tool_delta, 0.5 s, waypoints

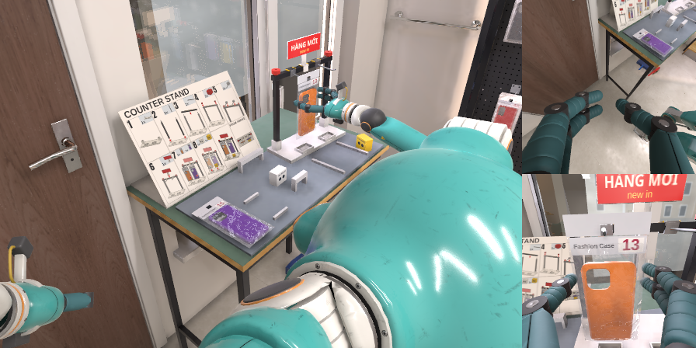R 139 499 1174, -68 0 73, 73 -2 68, 91, tips 0 -54 146, 12 54 147, -12 53 147. L -304 468 378, -5 74 67, 100 0 8, 18, tips 0 18 145, 12 -17 147, -12 -16 147. Base. Camera 713, -2 55 83, 100 3 0

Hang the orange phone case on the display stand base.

R497497530500500500485t500515500i500488500m500489500 L500500500500500500499t500500500i500501500m500500500 B500500500
